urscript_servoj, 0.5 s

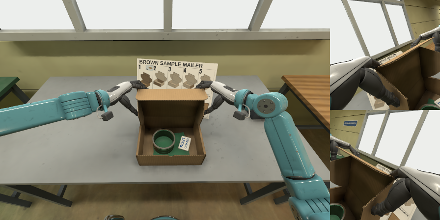R joints 21 24 -9 111 56 -59 2, 512 -138 1076, 21 54 -81, 84 33 44, 78, tips 14 1 125, 21 94 126, 4 96 125. L joints 69 54 -85 113 23 -22 78, 510 95 1077, 22 -55 -81, -85 31 -44, 87, tips 14 2 126, 21 -100 126, 4 -101 125. Torso joints 412. Base. Head 0 48. Camera 116 0 1467, 67 0 -74, 0 -100 0
servoj([0.3616, 0.4204, -0.1610, 1.9394, 0.9778, -1.0329, 0.0283]) # right
rq_move(47) # right
set_thumb([0.014, 0.001, 0.125]) # right
set_index([0.021, 0.094, 0.126]) # right
set_middle([0.004, 0.096, 0.125]) # right
servoj([1.2044, 0.9438, -1.4879, 1.9721, 0.4070, -0.3843, 1.3553]) # left
rq_move(23) # left
set_thumb([0.014, 0.002, 0.126]) # left
set_index([0.021, -0.100, 0.126]) # left
set_middle([0.004, -0.101, 0.125]) # left
set_torso([0.412])
set_base([0.000, 0.000, 0.0000])
set_head([0.0009, 0.8399])

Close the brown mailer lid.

servoj([0.0745, 0.4577, -0.1301, 2.0832, 1.0259, -0.8233, -0.1855]) # right
rq_move(64) # right
set_thumb([0.016, 0.005, 0.125]) # right
set_index([0.021, 0.092, 0.126]) # right
set_middle([0.004, 0.093, 0.125]) # right
servoj([0.8061, 0.9900, -1.2818, 2.1184, -0.1045, -0.4006, 1.4897]) # left
rq_move(29) # left
set_thumb([0.015, 0.000, 0.126]) # left
set_index([0.021, -0.099, 0.126]) # left
set_middle([0.005, -0.101, 0.125]) # left
set_base([0.000, 0.000, 0.0001])
